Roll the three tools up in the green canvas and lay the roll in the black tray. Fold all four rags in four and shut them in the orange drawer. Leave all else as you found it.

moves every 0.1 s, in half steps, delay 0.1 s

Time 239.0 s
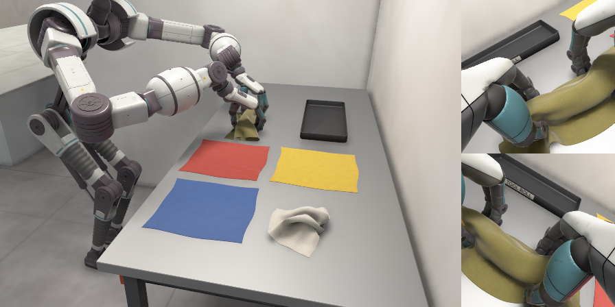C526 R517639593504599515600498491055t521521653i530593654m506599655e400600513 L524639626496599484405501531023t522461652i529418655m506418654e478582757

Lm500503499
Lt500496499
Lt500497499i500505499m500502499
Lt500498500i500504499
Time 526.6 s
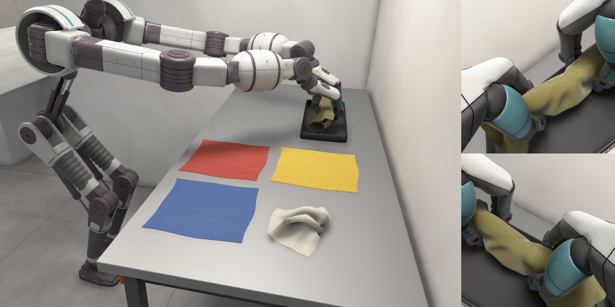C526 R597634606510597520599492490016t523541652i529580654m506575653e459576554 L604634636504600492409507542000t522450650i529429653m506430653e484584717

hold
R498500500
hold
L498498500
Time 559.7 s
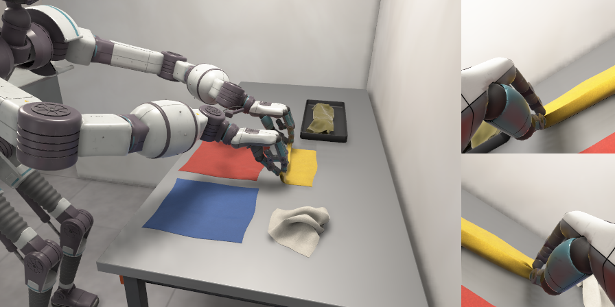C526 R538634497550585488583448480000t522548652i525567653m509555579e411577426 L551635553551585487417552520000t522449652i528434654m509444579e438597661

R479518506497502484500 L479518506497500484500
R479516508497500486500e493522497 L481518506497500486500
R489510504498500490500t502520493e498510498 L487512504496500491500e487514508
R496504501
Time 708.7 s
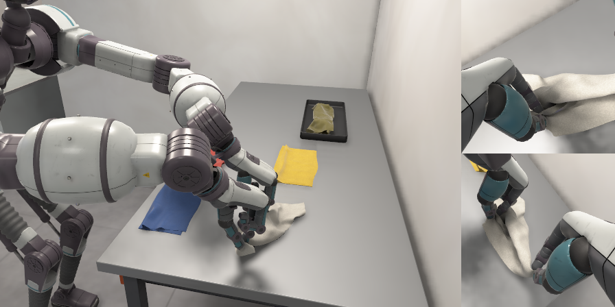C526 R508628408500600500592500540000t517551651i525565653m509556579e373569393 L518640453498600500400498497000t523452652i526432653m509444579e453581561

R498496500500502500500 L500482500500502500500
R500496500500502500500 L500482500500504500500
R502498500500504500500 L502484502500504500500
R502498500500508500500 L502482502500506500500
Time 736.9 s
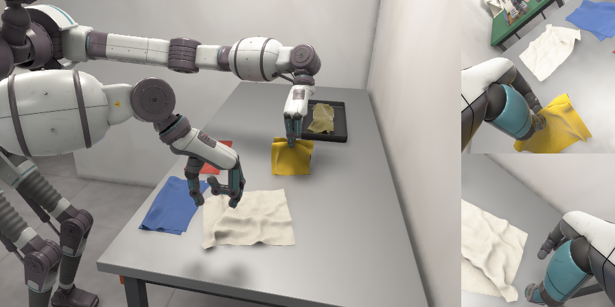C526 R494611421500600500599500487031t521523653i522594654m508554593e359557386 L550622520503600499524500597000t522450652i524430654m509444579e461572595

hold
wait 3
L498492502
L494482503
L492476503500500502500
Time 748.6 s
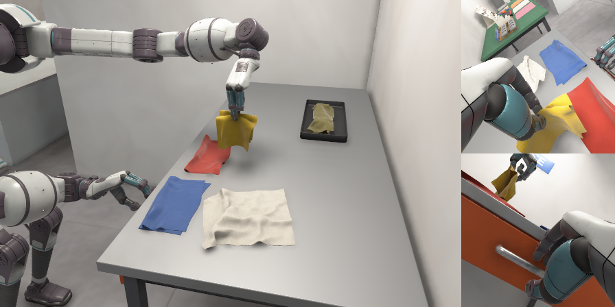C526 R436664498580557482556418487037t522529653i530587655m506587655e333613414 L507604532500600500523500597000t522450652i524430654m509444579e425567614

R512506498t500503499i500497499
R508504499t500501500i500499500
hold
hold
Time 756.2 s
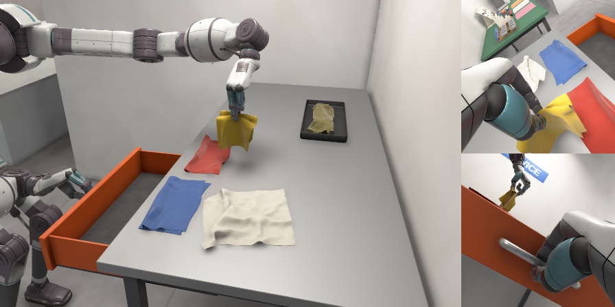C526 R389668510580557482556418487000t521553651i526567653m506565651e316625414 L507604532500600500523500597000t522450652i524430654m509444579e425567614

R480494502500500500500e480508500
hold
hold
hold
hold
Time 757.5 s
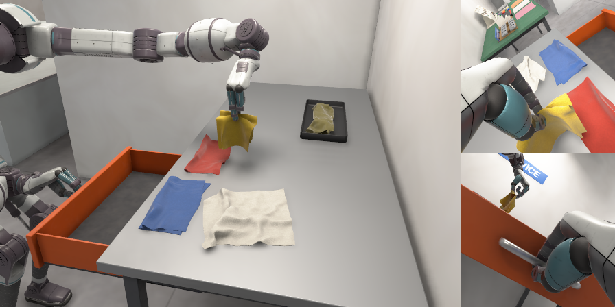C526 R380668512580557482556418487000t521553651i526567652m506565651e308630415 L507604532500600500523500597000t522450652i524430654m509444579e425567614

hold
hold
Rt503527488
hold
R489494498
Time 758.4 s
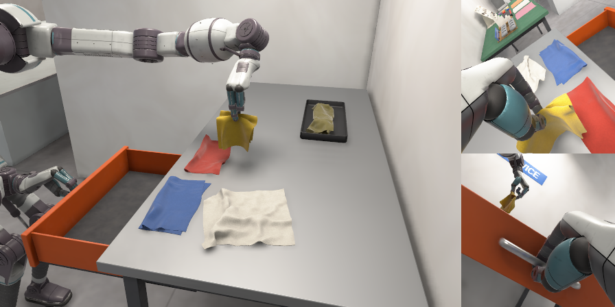C526 R376668513580557482556418487000t521553651i526567652m506565651e306631415 L507604532500600500523500597000t522450652i524430654m509444579e425567614

R476494502e465510500
R480494502e475506498
R487494498
hold
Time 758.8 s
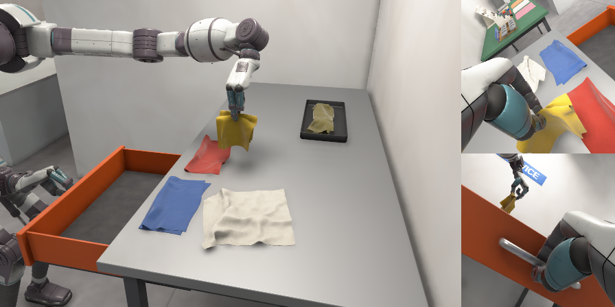C526 R373668514580557482556418487000t521553651i526567652m506565651e300633415 L507604532500600500523500597000t522450652i524430654m509444579e425567614

Rt502528487i503481491
Rt502525489i503482492m500498499
Rt501512496i502492497m500499500
Rt501500500i501500500m500501500
R494494499t500500499i500501500
R494496499t500500499
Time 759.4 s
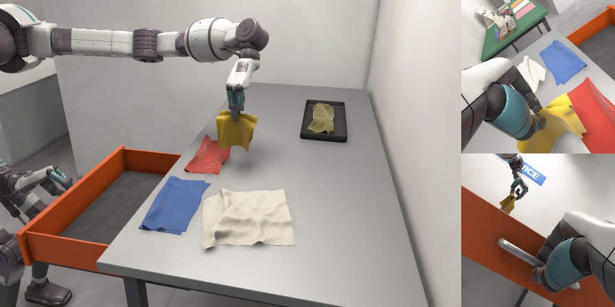C526 R373668513580557482555418487000t522550652i526567653m506566652e300633415 L507604532500600500523500597000t522450652i524430654m509444579e425567614

Ri499501500m500501500
hold
Rt500500499i499504500m500504499
R494500501t500499499i501504500m500503500
R494498501500500498500t500495500i502507501m500507501
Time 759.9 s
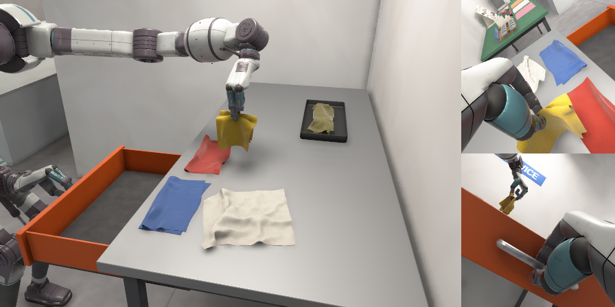C526 R372667513580557482556418487001t521547652i525570653m506568652e299633415 L507604532500600500523500597000t522450652i524430654m509444579e425567614

R492498501499500496500t500494501i503505501m500506502
R492498503499498494500t500490501i503507501m500509501
R491498504499498494500t500495501i502504501m500504501
R490498502499498494500t500494501i502506501m500504501
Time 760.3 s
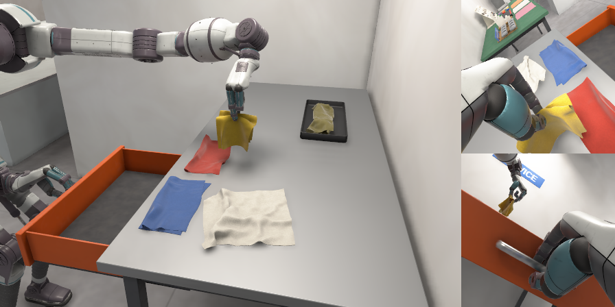C526 R371667514582555482554416488016t521541652i528577654m506577653e299634415 L507604532500600500523500597000t522450652i524430654m509444579e425567614

R486496503499498492500t500498501m500501501
R484496503497498492500t500495500i501506500m500505500
R482496503499500494500t500499500i500501500m500501500e484508503
R482494503499500494500t500497500i500503500m500503500e480508504
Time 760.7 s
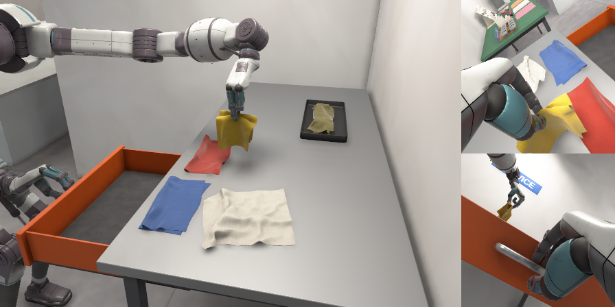C526 R368666514584551482549414490027t521535653i530583655m506581654e297634415 L507604532500600500523500597000t522450652i524430654m509444579e425567614

R481494506499498494500t500494500i500506500m500505500
R487496504499498494500t500491500i500509500m500509500
Rt500492500i500507500m500508500
R500500500i500503500
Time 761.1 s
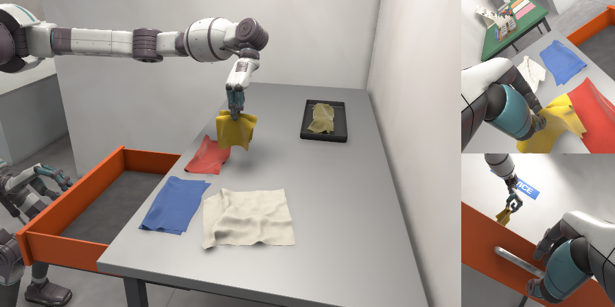C526 R365664515587547483546412490039t521529653i530590655m506587654e294635416 L507604532500600500523500597000t522450652i524430654m509444579e425567614

hold
Ri500499500
L500498500
R502490500e456500502 L500488500e499506492
R504476499e410494506 L500470500500500498500e494506481
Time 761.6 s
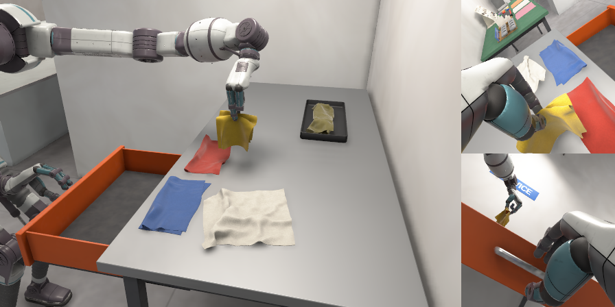C526 R365664515587547483546412490047t521524653i530592655m506592654e294635416 L507604532500600500523500597000t522450652i524430654m509444579e425567614

R500458498500500498500e392480512 L498452498e491492471
R498444498e397470517 L498436500e490474467
R500440500e408466517 L500434500e490464465
R502448500e428466517 L500446500e489460472
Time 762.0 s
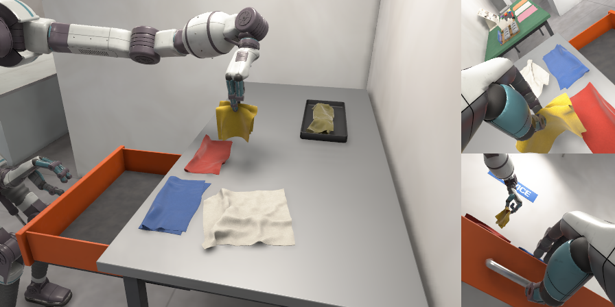C526 R365656515587546482545411491047t521524653i530592655m506592654e275632418 L507595532501600499523501597000t522450652i524430654m509444579e423565609

R502456500500500498500e446464516 L500456498e487458476
R500456498e450462517 L502456500502500498500e487454476
R500458500e450460517 L500456500e485450472
R498454500e445458522 L498452500e482442469
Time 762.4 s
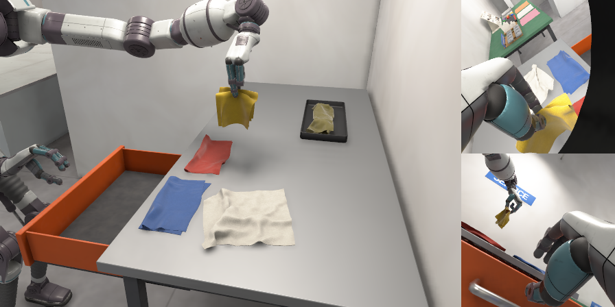C526 R366646515587546482545411491047t521524653i530592655m506592654e262625421 L507584532501600499523500597000t522450652i524430654m509444579e421556604

R496456501e438460526 L500458500e479436463
R496464501e434462530 L500470500502500502500e478432457
R494482501500500502500e435470534 L500494498e476436456
R494498501e443486531 L500514498502500502500e484466468
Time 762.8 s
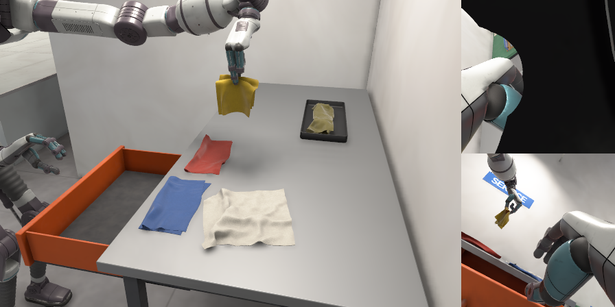C526 R365637515587546482545411491047t521524653i530592655m506592654e250617427 L507575532501600499523500597000t522450652i524430654m509444579e417543596

R496504501e465498519 Le493494485
Re487504504
L504492501
hold
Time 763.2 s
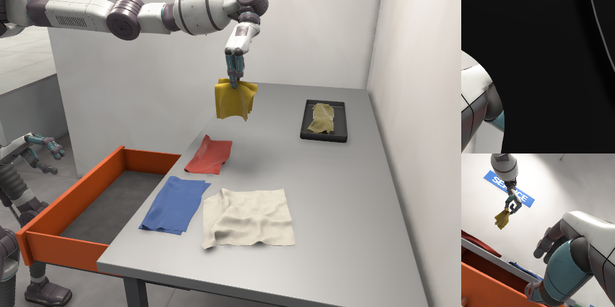C526 R364638515587547482546412491047t521524653i530592655m506592654e242616431 L506578532499600500523500597000t522450652i524430654m509444579e414540592

hold
hold
hold
hold
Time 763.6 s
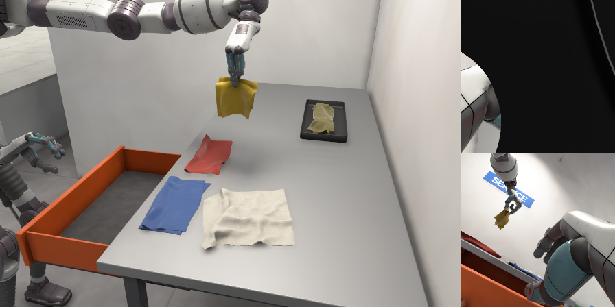C526 R364637515587546482546411491047t521524653i530592655m506592654e243616431 L506577532500600500523500597000t522450652i524430654m509444579e414540592

hold
hold
hold
hold
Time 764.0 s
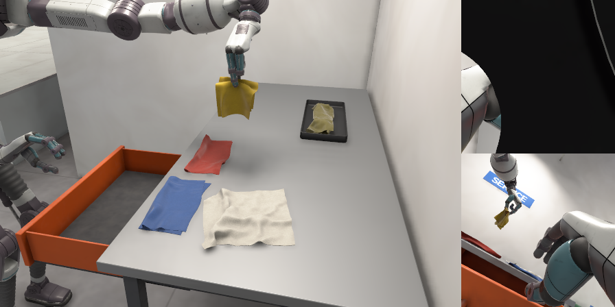C526 R365637515587546482546411491047t521524653i530592655m506592654e243616431 L507577532500600500523500597000t522450652i524430654m509444579e414539592

hold
hold
hold
hold
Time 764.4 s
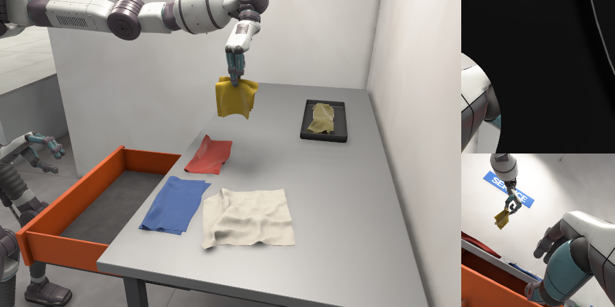C526 R365637515587546482545411491047t521524653i530592655m506592654e243616431 L507577532500600500523500597000t522450652i524430654m509444579e414539592

R513492496501498504500t501499500i500501500m500501500 L486506503
R527484491503498506500t501498500 L472512505
R534480488501498506500 L465520508
R534480488501498506500i500501500m500501500 L465518510
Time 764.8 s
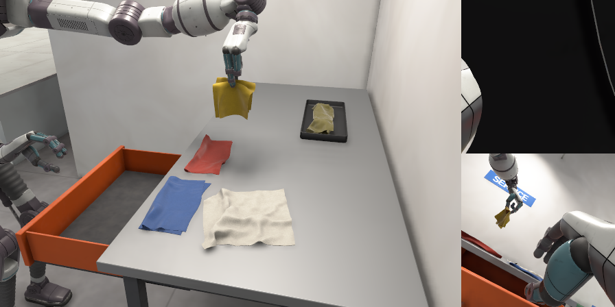C526 R367636514586548483547413491049t521523653i530593655m506593654e244615430 L504578532500600501523499597000t522450652i524430654m509444579e414547596

R534482486501496506500t500499500i500501500m500501500 L463518509498500502500e492558546
R534482484501498506500t500499500i500502500m500502500 L461518509e493546552
R536480483501498506500t500498500 L463516507e492540546
R536480483501498506500 L465516506
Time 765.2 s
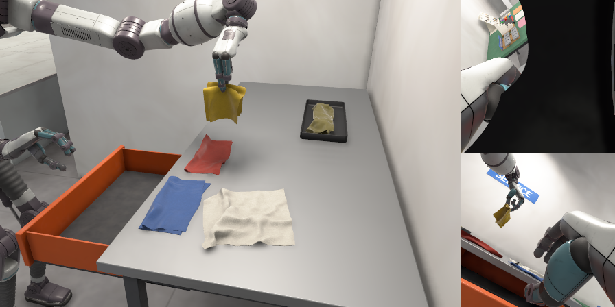C526 R374632511584552485551415491051t522522653i530594655m505594654e248614428 L496582534500600501523499597000t522450652i524430654m509444579e413560606

R535482481501498506500i500501500m500501500 L465520508
R535482481501496506500t500499500i500501500m500501500 L465518506
R537480479502494510500t500499500i500501500m500501500e531474470 L465516508
R538480477501490516500t500498500i500501500m500501500 L463518507
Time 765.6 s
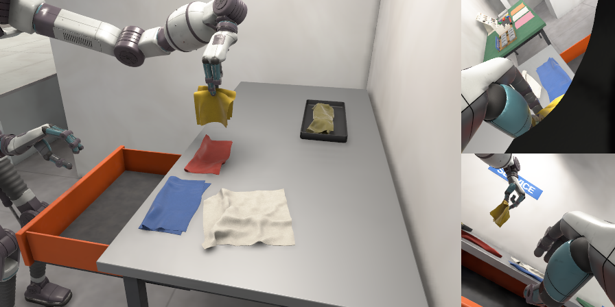C526 R382629508582556487555417491054t521521653i530595655m505596654e252612425 L489585536500600500523500597000t522450652i524430654m509444579e410568613

R540480472501488518500i500502500m500502500 L465518506
R539480468502486520500 L465520508
R541478466502486520500t500498500i500502500 L465518508
R542478464499486518500m500501500 L465514506
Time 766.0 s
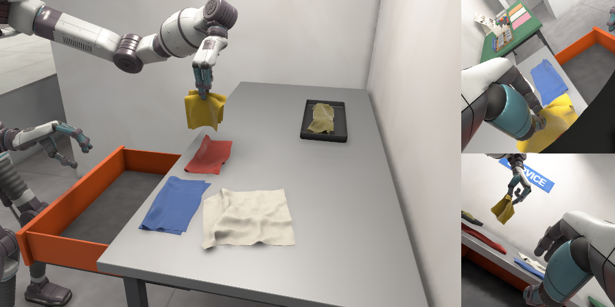C526 R390625502575566494566425495058t521519653i530597655m505597654e260603416 L481589537500600500523500597000t522450652i524430654m509444579e407576618

R540480462499488518500t500498500m500501500 L463518509
R539480460501488518500i500501500 L463518509
R538480463502486520500t500498500i500502500m500502500e534428455 L465518508
R538482463502486520500t500499500e535426457 L465516506
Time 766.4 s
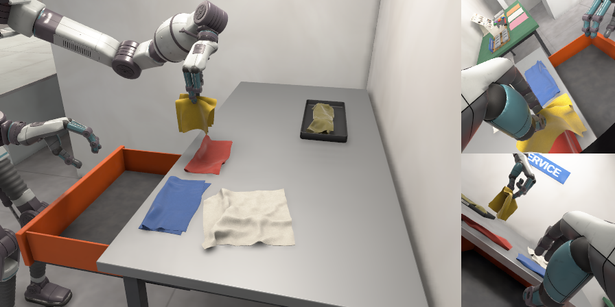C526 R398621495565576500576435502061t521517653i530598655m505599654e266591407 L474593539500600500523500597000t522450652i524430654m509444579e403583623

R536482461502488520500t500498500i500502500 L465516508
R534482463500486520500m500501500 L465518506
R530484464497478519500 L465518506
R528486462495472517500t500499500i500501500m500502500 L465518506
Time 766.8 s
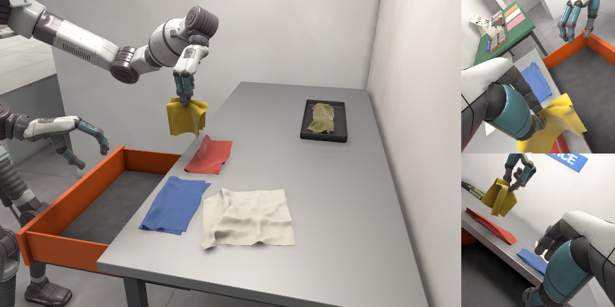C526 R405618487554584506584446509064t521515653i530601655m505600654e273577399 L466596540500600500523500597000t522450652i524430654m509444579e399589628

R527486458493470518500 L465516508
R525486461493470518500t500499500i500501500 L465516508
R523486461495470517500e521440484 L467516508
R522488465495472517500 L469516506
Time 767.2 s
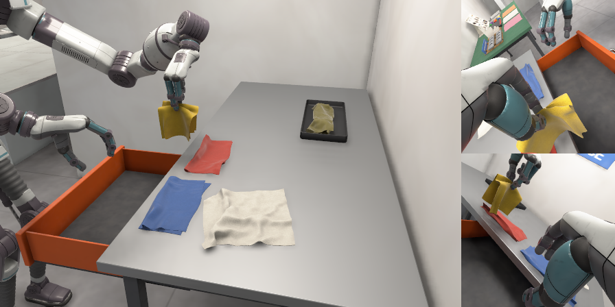C526 R410616480541591511586458529066t521515653i530601655m505602654e278562394 L459600542500600500523500597000t522450652i524430654m509444579e395594632

R522490465495472517500t500499500i500501500 L470514505
R522490465495472515500 L471514507
R521492468493472518500t500498500i500501500m500501500 L469516508
R519494472493470518500t500499500i500501500 L467518508
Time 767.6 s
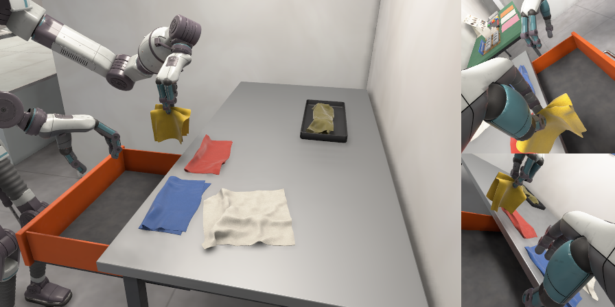C526 R414614472528595513582469548068t521514653i530602655m505602654e283552392 L453603543500600500523500597000t522450652i524430654m509444579e392598636

R518492474493468518500 L470514505
R516496477492466514500 L482508503
R516496479490464510500 L494502501
R514498479489464508500e545502510
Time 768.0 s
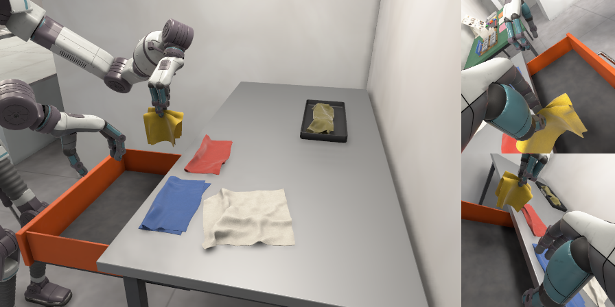C526 R417612467514598513572481566069t521513653i530603655m505603654e292549392 L447606544500600500523500597000t522450652i524430654m509444579e388602639

R515496481491464506500e545500510
R513496483491464506500
R511500484489464508500
R512498486489466508500
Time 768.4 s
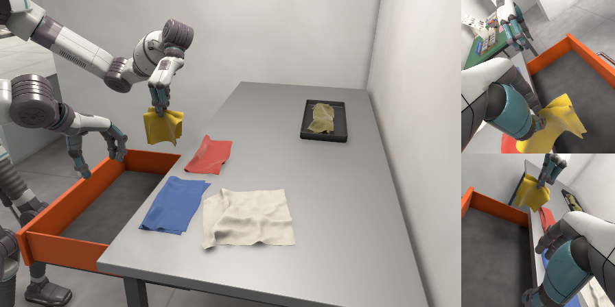C526 R420612463508599509553489584069t521513653i530603655m505603654e301550395 L447606544500600500523500597000t522450652i524430654m509444579e388601639

R510498488489466508500
R508500488489464506500
R507500493489470506500
R506500497493484505500
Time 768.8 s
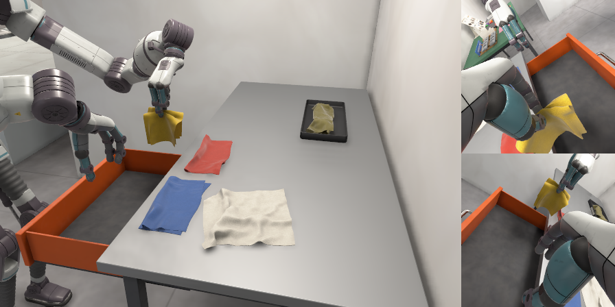C526 R422611460502600503530497595069t521513653i530603655m505603654e311551398 L447606544500600500523500597000t522450652i524430654m509444579e388601639

hold
hold
R498500498500500500500
hold
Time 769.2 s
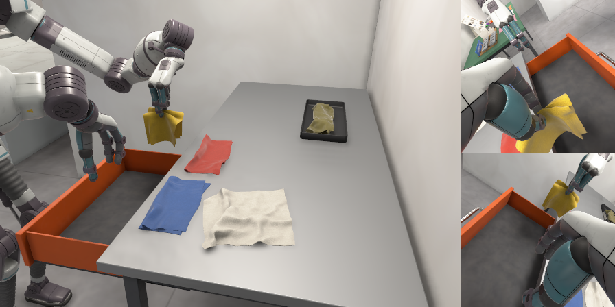C526 R422611459499600500524500597069t521513653i530603655m505603654e315551399 L447606544500600500523500597000t522450652i524430654m509444579e388601639

hold
hold
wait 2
R497500496 L494520501
R495500493 L488542502
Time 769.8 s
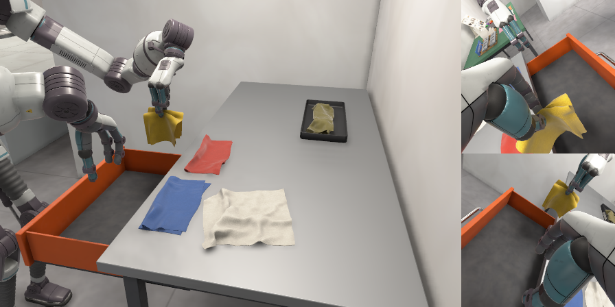C526 R422611459499600500523500597069t521513653i530603655m505603654e314551399 L447606544500600500523500597000t522450652i524430654m509444579e388601639

R492498491 L484554503500500498500
R493496493 L486548503
R493496493 L488544502
R493498493 L490546502
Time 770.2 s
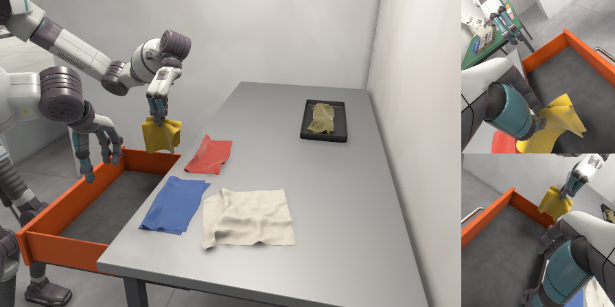C526 R421611457499600500523500597069t521513653i530603655m505603654e313551399 L444615545501600500523500597000t522450652i524430654m509444579e384606642

R494498491 L490544500498500498500
R494498491 L490544500
R492498491e491490496 L492540499500500498500
R493496493 L492540499
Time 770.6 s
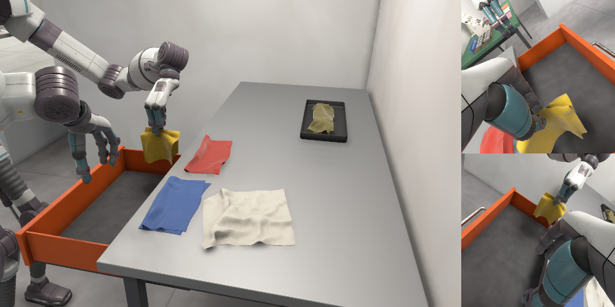C526 R419611456499600500523500597069t521513653i530603655m505603654e311551398 L442624545501600499523500597000t522450652i524430654m509444579e379610643

R493496493 L494536499500500498500
R491500494 L494538499
R492498491 L495534497
R492498491 L497532496500500498500
